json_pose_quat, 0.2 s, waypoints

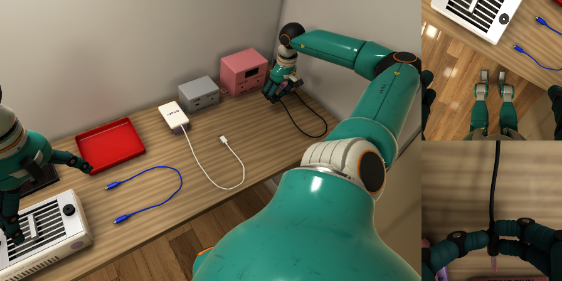R 293 -660 826, 0 1 -100, 43 90 1, 6, tips 0 -12 128, 12 10 129, -12 13 130. L 437 40 1060, 0 0 -100, 0 -100 0, 126, tips 0 75 145, 12 -74 147, -12 -74 147. Base. Camera 78 97 1503, 35 -54 -77, -84 -54 0
{"right": {"position": [0.293, -0.660, 0.826], "rotation": [0.002, -0.221, -0.975, -0.004], "gripper": 0.006, "thumb": [0.000, -0.012, 0.128], "index": [0.012, 0.010, 0.129], "middle": [-0.012, 0.013, 0.130]}, "left": {"position": [0.437, 0.040, 1.060], "rotation": [0.001, 1.000, 0.000, 0.002], "gripper": 0.126, "thumb": [0.000, 0.075, 0.145], "index": [0.012, -0.074, 0.147], "middle": [-0.012, -0.074, 0.147]}, "base": [0.000, 0.000, 0.000]}

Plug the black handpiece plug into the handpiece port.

{"right": {"position": [0.319, -0.682, 0.825], "rotation": [-0.004, -0.247, -0.969, -0.003], "gripper": 0.000, "thumb": [0.000, 0.005, 0.115], "index": [0.012, -0.001, 0.122], "middle": [-0.012, -0.003, 0.121]}, "left": {"position": [0.438, 0.039, 1.060], "rotation": [0.000, 1.000, 0.000, 0.000]}, "base": [-0.001, 0.000, 0.000]}
